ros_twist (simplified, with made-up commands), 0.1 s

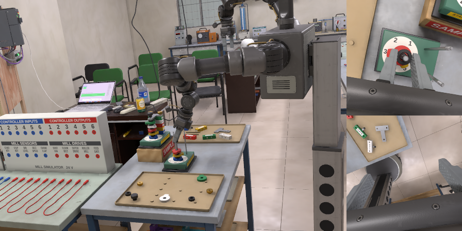R 469 -425 488, 0 0 -100, 0 -100 0, 110. L 544 208 146, 43 7 -90, 17 -99 0, 23. Base. Camera -280 1692 746, 47 -84 -27, -88 -45 -12

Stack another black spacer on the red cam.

right_twist: {linear: {x: 0.000, y: 0.000, z: 0.000}, angular: {x: 0.00, y: 0.00, z: 0.00}}
right_gripper: {position: 0.110}
left_twist: {linear: {x: 0.003, y: 0.000, z: -0.116}, angular: {x: 0.00, y: 0.00, z: 0.00}}
left_gripper: {position: 0.009}
cmd_vel: {linear: {x: 0.000, y: 0.000}, angular: {z: 0.00}}
